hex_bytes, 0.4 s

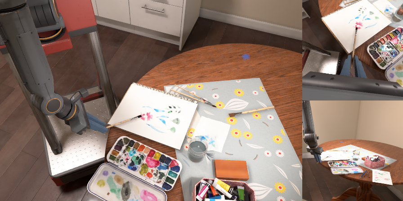R -197 871 543, 46 87 18, 37 0 -93, 15. Camera 897, -1 79 61, 100 1 0

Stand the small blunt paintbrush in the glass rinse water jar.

8468237A580C7EA805FFF
